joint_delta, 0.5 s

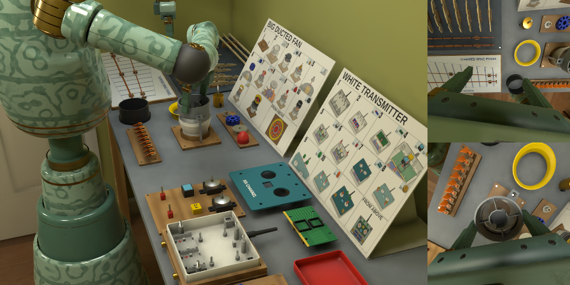R joints 68 28 -88 101 -132 95 89, 381 -65 116, -14 14 -98, 71 70 0, 94. L joints 93 53 -99 121 116 -98 84, 385 219 225, 1 0 -100, -24 -97 0, 108. Torso joints 447. Base. Camera 1 -1579 859, 24 84 -49, 95 -29 -3

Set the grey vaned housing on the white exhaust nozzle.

R498499499497499498499494 B500500500
